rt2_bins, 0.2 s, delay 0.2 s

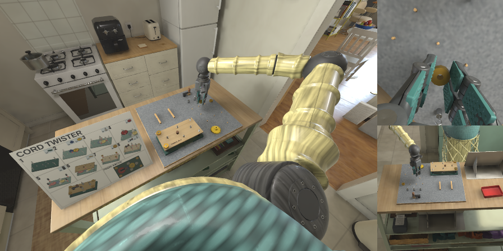R 640 -533 1009, -1 1 -100, 83 55 -1, 23. Base. Head -36 50. Camera 113 -47 1593, 52 -38 -76, -59 -81 0

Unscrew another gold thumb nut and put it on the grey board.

0 138 107 121 127 129 80 255 128 128 128 128 128
